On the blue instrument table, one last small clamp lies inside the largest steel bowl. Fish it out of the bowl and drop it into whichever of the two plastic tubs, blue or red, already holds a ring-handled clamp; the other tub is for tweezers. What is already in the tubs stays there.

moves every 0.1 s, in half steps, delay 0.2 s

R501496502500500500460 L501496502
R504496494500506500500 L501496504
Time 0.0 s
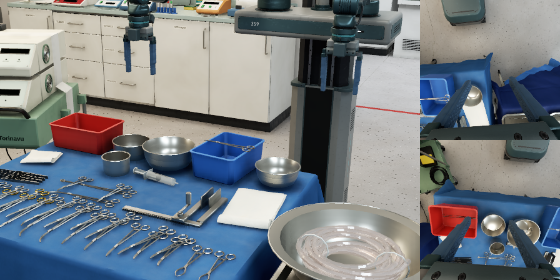C520 R447615705500600500590500456080e463552724 L593615647501600500590500456080e600552671

R511496483500516500500 L504496507
R523496467500530500500 L506496511
R531496454500542500500 L507496514
R538496438500554500500 L510496518
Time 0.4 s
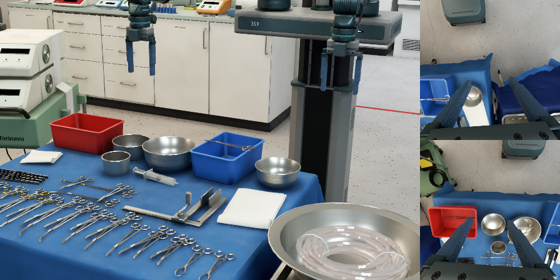C520 R448615702500600500586500449065e464552722 L593615647501600500590500456080e601552671

R542496431498562501500 L511496520
R545496428498566501500 L512496521
R545496428500568500500 L512496521
R544496426500566500500 L512496521
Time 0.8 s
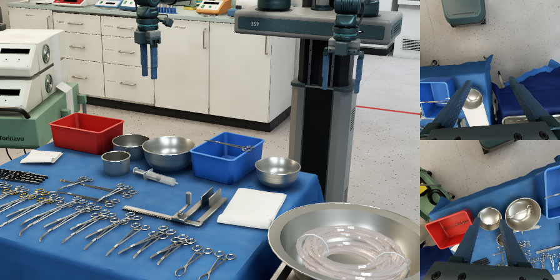C520 R456615688500600500558500419040e470552711 L595615651501600500590500456080e602552674

R544496426500566500500 L510496522
R545496428500568500500 L510496522
R545496428498568501500 L512496521
R542496431498564501500 L512496521
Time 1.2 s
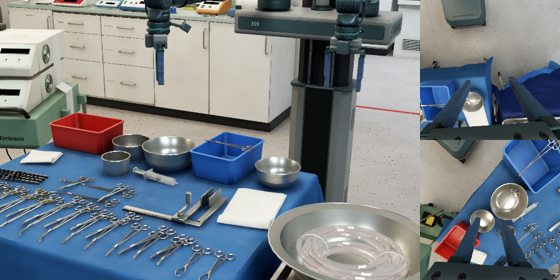C520 R466615672500600501512501401040e478552696 L597615655501600500590500456080e604552679

R538496436500558500500 L511496520
R531496449500546500500 L508496516
R522496465498534501500 L506496511
R513496481497520499500 L503496508
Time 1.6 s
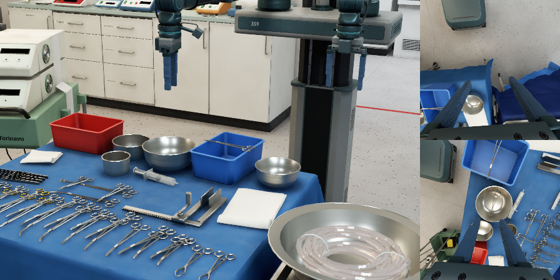C520 R474615657500600501467501405040e485552681 L599615659501600500590500456080e606552683

hold
R503496501500502500500
hold
R501496502
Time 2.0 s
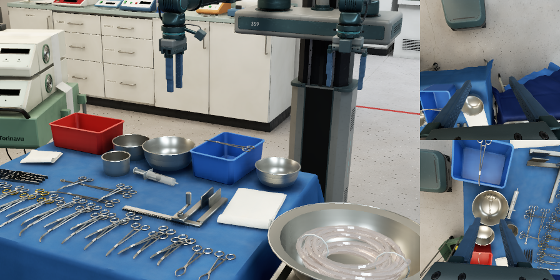C520 R476615653500600500456500410040e487552676 L600615660501600500590500456080e607552684

hold
L501498502
R501504502e497508499 L501504502e500508500
R501516502e497520499 L501518502e500520500
R501532502e497534499 L501532502e500534500
R501542502e499542498 L501544502e500542500
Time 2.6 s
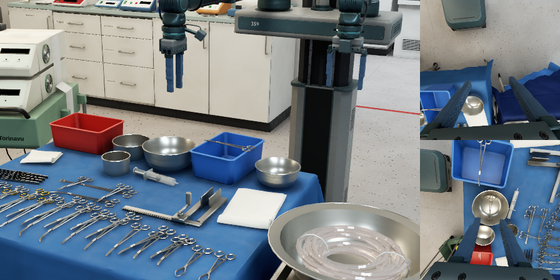C520 R476615653500600500455500410040e487552676 L600615660501600500590500456080e607552684

R501552502e499546498 L501554502e500546500
R501554502e499544498 L501556502e500544500
R501552502e499544498 L501552502e500544500
R501554502e499544498 L501554502e500544500
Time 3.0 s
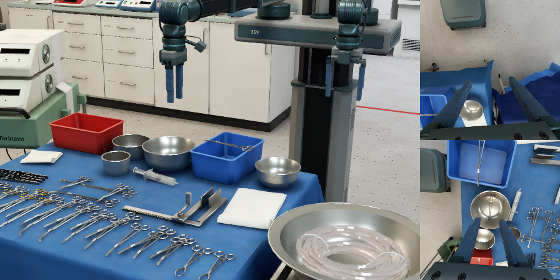C520 R476624653500600500455500410040e487561676 L600624660501600500590500456080e607561684

R501554502e499544498 L501554502e500544500
R501554502e499544498 L501556502e500544500
R501554502e500544500 L501554502e500544500
R501552502e500544500 L501552502e500544500
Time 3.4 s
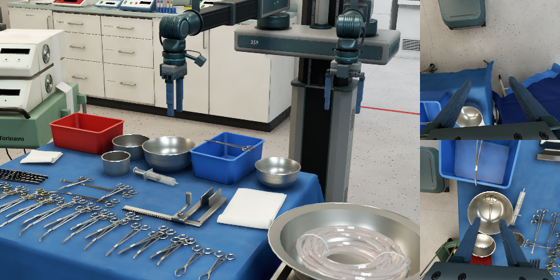C520 R476634653500600500455500410040e487571676 L600634660501600500590500456080e607571684

R501552502e500544500 L501554502e500544500
R501550502e500544500 L501552502e500544500
R501544502e500544500 L503544501e500544500
R501530502e500534500 L503532501e500534500
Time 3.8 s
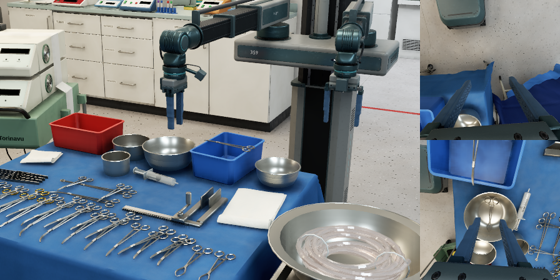C520 R476644653500600500455500410040e487581676 L600644660501600500590500456080e607581684

R501512502 L501512502
hold
hold
hold
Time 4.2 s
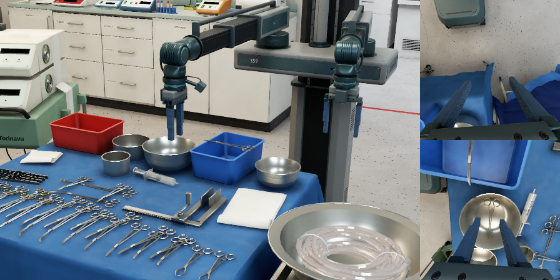C520 R476651653500600500455500410040e487588676 L600651660501600500590500456080e607588684

hold
R501500502 L501500502
R501510502e499514498 L501512502e500514500
R501528502e499530498 L501528502e500530500
R501542502e499542498 L501542502e500542500
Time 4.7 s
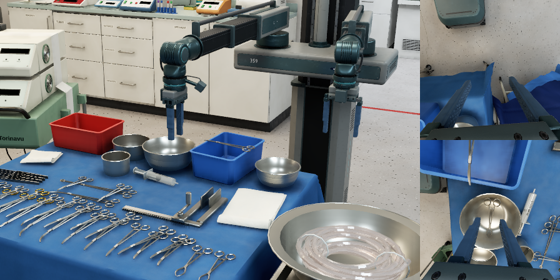C520 R476651653500600500455500410040e487588676 L600651660501600500590500456080e607588684

R501552502e499546498 L501552502e500546500
R501554502e499544498 L501554502e500544500
R501554502e499544498 L501554502e500544500
R501552502e499544498 L501552502e500544500
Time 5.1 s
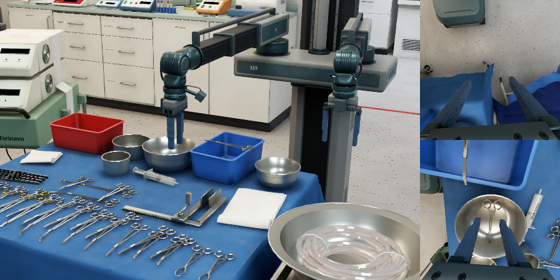C520 R476660654500600500455500410040e487597676 L600660660501600500590500456080e607597684

R501544502e499544498 L501544502e500544500
R501526502e499530498 L501528502e500530500
hold
R501494502
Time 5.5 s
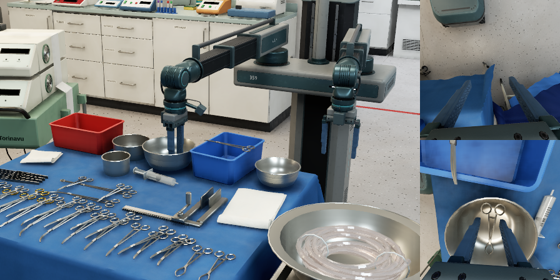C520 R476670654500600500455500410040e487607676 L600670660501600500590500456080e607607684

hold
hold
R500496500500500500460
R499496498
R499496496500498500500
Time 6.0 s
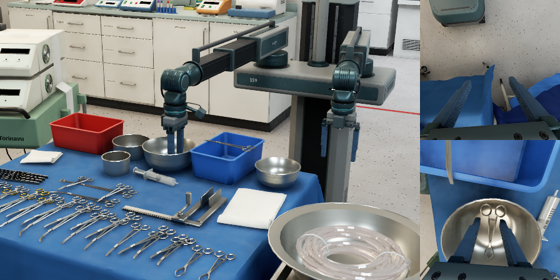C520 R476671654500600500455500410040e487608676 L600671660501600500590500456080e607608684

hold
R500496500
hold
hold
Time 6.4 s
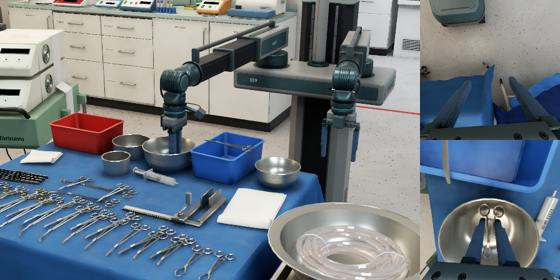C520 R476671653500600500456500410017e487608675 L600671660501600500590500456080e607608684

hold
L501496502
R500488500e498492501 L501488502e500492500
R500472500e498476501 L501472502e499476498
R501456502e500462500 L501456502e499462498
R501444504e500456500 L501444502e499456498
R501436502e500454500 L501438502e499454498
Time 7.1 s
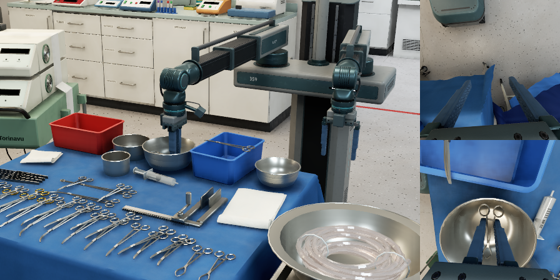C520 R476669652500600500456500410016e487606675 L600669660501600500590500456080e607606684

R501440502e500456500 L501440502e499456498
R501440502e500456500 L501440502e499456498
R501440502e500456500 L501440502e499456498
R501444502e500456500 L500444500e499456498
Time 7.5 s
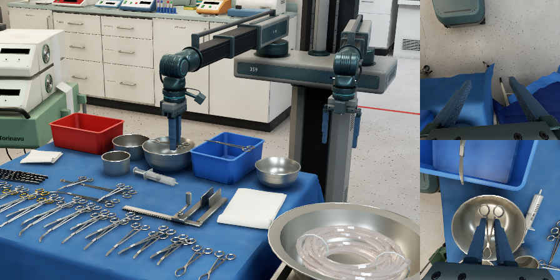C520 R476659653500600500456500410016e487596675 L600659660501600500590500456080e607596684

R501454502e500458500 L500456500e499458498
R501472502e500476500 L501472502e500476500
hold
hold
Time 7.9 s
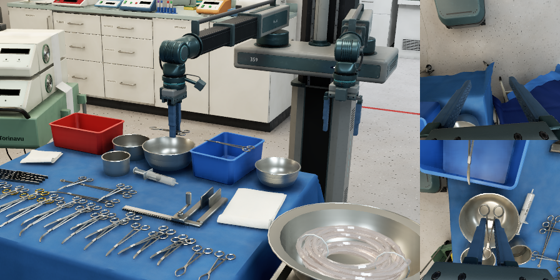C520 R476649653500600500456500410016e487586675 L600649660501600500590500456080e607586684

hold
hold
R513496502499498496500
R528496503497494491500
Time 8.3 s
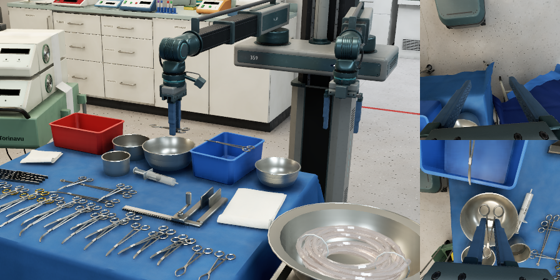C520 R476648653500600500456500410016e487585675 L600648660501600500590500456080e607585684

R550494504495490485500
R566492507494488481500
R578490507492486477500
R585486509493484473500
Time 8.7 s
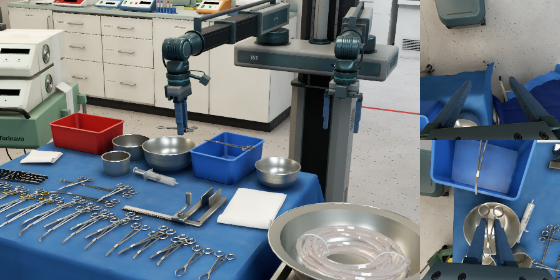C520 R484648653508600498461501408016e489585677 L600648660501600500590500456080e607585684

R589484508493482473500
R589480508493484473500
R588476510492484471500
R587474508492482471500
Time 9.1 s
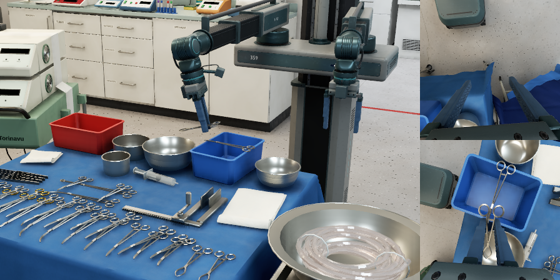C520 R502646654527596495473502404016e495585681 L600648660501600500590500456080e607585684

R581474508494484475500
R572474507493486479500
R553478507494490483500
R535482505496494489500
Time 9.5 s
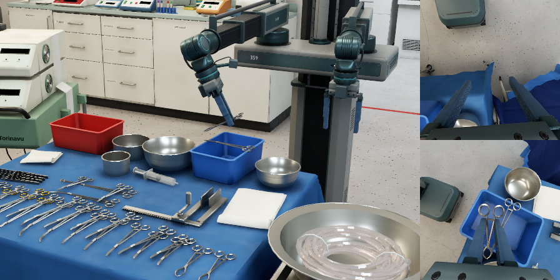C520 R520641656546589494485501401016e500585683 L600648660501600500590500456080e607585684

R518490502497496492500
R507494502
hold
hold
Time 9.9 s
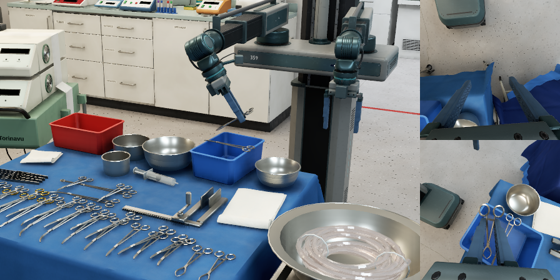C520 R527639656552585494490499401016e503585684 L600648660501600500590500456080e607585684

L501498502
R499506503e499510498 L501506502e500510500
R499520503e499524498 L501520502e500524500
R501536502e502536499 L501536502e500536500
R501548502e506544498 L501548502e500544500
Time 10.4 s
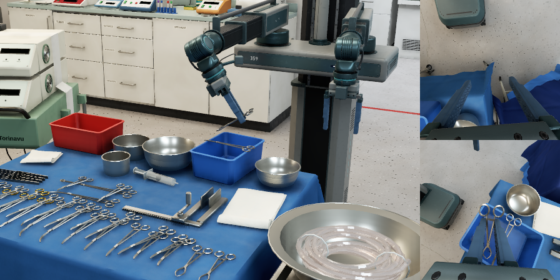C520 R527640656553585494490500401016e503586684 L600649660501600500590500456080e607586684

R501556502e510546499 L501556502e500546500
R501552502e506544498 L501554502e499544498
R501550502e504544499 L501554502e499544498
R501548502e501544497 L501552502e499544498
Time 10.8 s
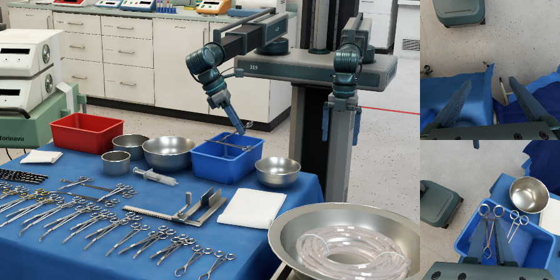C520 R527650656551586494490500401016e504595684 L600659660501600500590500456080e607595684

R501548502e499544498 L501552502e499544498
R501540502e496544499 L501544502e499544498
R499524503e493532498 L501528502e499532498
hold
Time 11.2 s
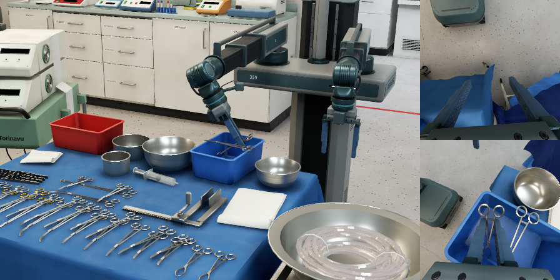C520 R527660656551586494490500401016e504605684 L600669660501600500590500456080e607605684

hold
hold
L500496500
hold
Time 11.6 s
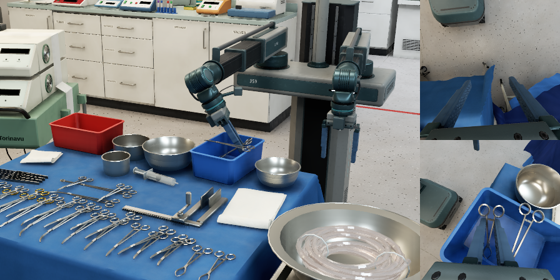C520 R527662657553585494490500401016e503609684 L600672660501600500590500456080e607609684

R501498502500500500511
hold
hold
hold
R501496502
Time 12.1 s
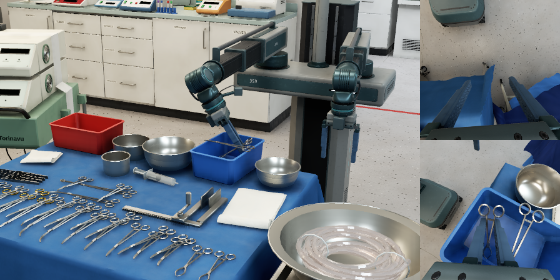C520 R527662657553585494490500401016e503609684 L600672660501600500590500456080e607609684

hold
hold
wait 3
R501490502e501494497 L501490502e500494500
R501478502e501482497 L501478502e500482500
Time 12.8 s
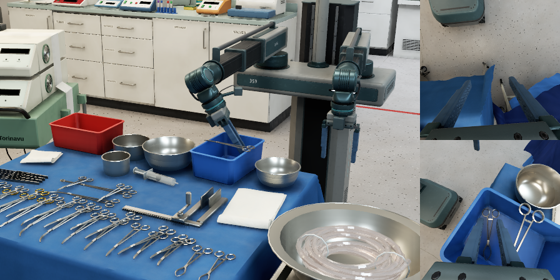C520 R527662657553585494490500401027e503609684 L600672660501600500590500456080e607609684

R501464502e501468497 L501464502e500468500
R501452502e497460499 L501452502e500460500
R501442502e493456498 L501442502e500456500
R501438502e493454498 L501438502e500454500
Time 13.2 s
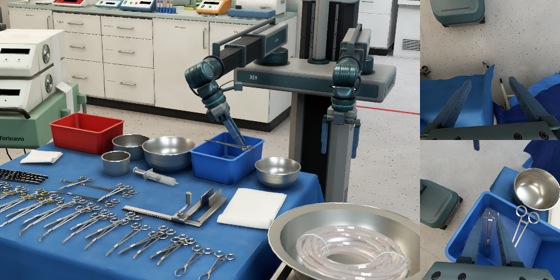C520 R527657657553585494490500401027e503605684 L600667660501600500590500456080e607605684

R501442502e495456498 L501438502e500456500
R501442502e497456499 L501438502e500456500
R501446502e499456498 L501440502e500456500
R501446502e499456498 L501440502e500456500
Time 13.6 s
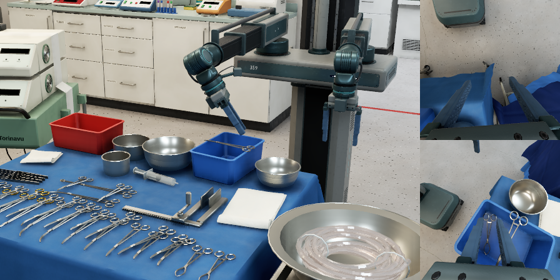C520 R527647657554584494490500401027e502595684 L600657660501600500590500456080e607595684

R501444502e497456499 L501440502e500456500
R501446502e497456499 L501440502e500456500
R499446503e499456498 L501440502e500456500
R501450502e501456497 L501446502e500456500
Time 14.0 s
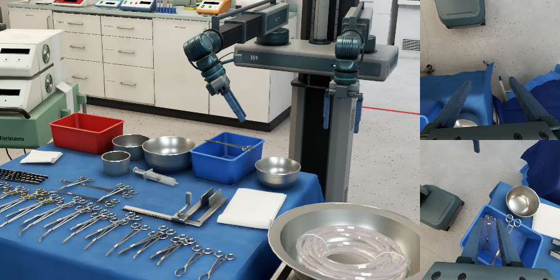C520 R527637657554584494490500401027e502585684 L600647660501600500590500456080e607585684

R501462502e506462498 L501458502e499462498
R501478502e504480499 L501476502e499480498
hold
hold
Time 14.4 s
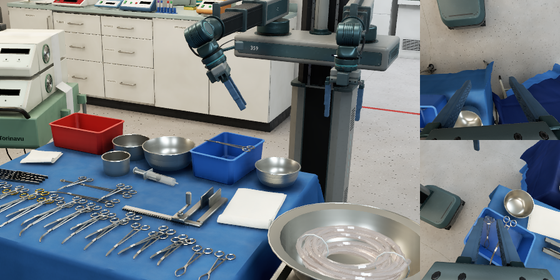C520 R527628657553585494490500401027e503576684 L600638660501600500590500456080e607576684

R501498502
hold
hold
hold
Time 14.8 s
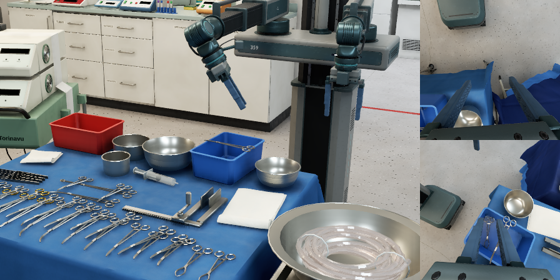C520 R527628657553585494490500401027e503575684 L600638660501600500590500456080e607575684

hold
hold
hold
hold
